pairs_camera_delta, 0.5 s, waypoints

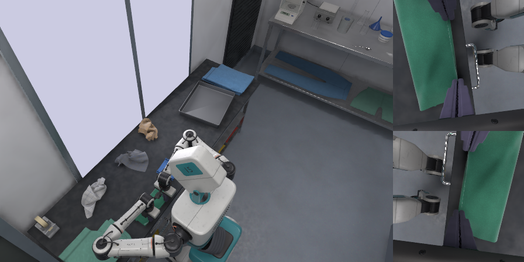R -190 425 1715, -5 63 78, -84 -45 31, 1. L -272 520 1632, -5 62 78, 84 45 -31, 2. Base. Camera 1639, 6 -62 -78

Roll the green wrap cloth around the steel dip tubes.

R: position x=+11 y=+8 z=-2 rotation rx=+0.5 ry=-0.4 rz=-0.3 grip=-1 | L: position x=+11 y=+9 z=-3 rotation rx=-0.1 ry=-0.3 rz=+0.3 grip=-2 | base forward=+0 left=+0 turn_left=+0.0
